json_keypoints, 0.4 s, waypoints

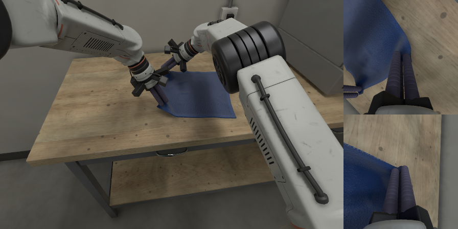R 871 -90 53, 33 63 -71, 32 63 71, 9. L 648 -55 52, -6 -42 -91, -80 57 -21, 9. Camera 138 -12 505, 69 -10 -72, -15 -99 0
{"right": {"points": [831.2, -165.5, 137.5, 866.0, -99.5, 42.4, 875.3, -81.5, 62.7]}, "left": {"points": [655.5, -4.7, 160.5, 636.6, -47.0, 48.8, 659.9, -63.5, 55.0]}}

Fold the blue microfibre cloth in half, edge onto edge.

{"right": {"points": [829.5, -165.6, 138.3, 865.8, -96.9, 46.3, 872.3, -84.3, 60.5]}, "left": {"points": [655.0, -4.9, 160.9, 638.0, -48.5, 49.7, 657.5, -62.3, 54.9]}}
